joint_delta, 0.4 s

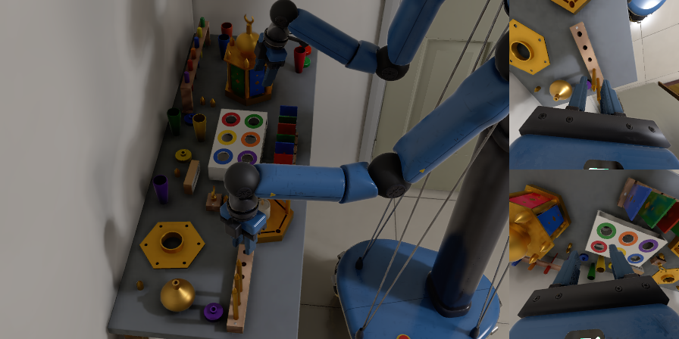R joints 23 4 112 0 -102 -36, 467 -378 213, 23 -9 -97, -21 97 -14, 54. L joints -2 30 72 0 -103 45, 610 199 191, -1 0 -100, -68 73 0, 27. Torso joints 815. Base. Camera 724 1082 1404, -11 -67 -73, -99 16 0

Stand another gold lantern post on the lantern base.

L521523397496584497500 B500500500
